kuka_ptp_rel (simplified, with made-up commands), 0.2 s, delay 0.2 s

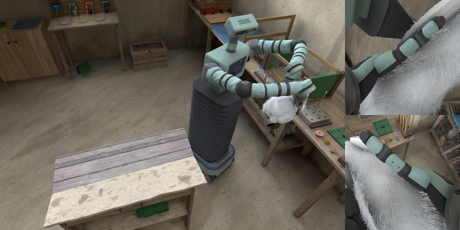R joints 99 39 -73 63 150 -112 88, 512 -51 378, -67 25 -70, 74 10 -67, 81, tips 103 3 28, 18 106 96, 3 104 101. L joints 111 35 -81 85 137 -86 -87, 486 -47 377, 66 -25 -71, 74 11 66, 81, tips 103 -3 28, 19 -107 95, 6 -113 95. Torso joints 346. Base. Camera 778 -1188 1241, -53 47 -71, 66 75 0

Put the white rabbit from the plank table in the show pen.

R: PTP_REL {A1 0.16, A2 -0.68, A3 -0.12, A4 -0.84, A5 0.02, A6 -0.18, A7 -0.06}
R: GRIP(73.6)
L: PTP_REL {A1 -0.28, A2 0.38, A3 0.07, A4 0.10, A5 0.00, A6 0.01, A7 -0.33}
L: GRIP(79.3)
SET_base({forward 1.5, left 3.4, turn_left 0.74})
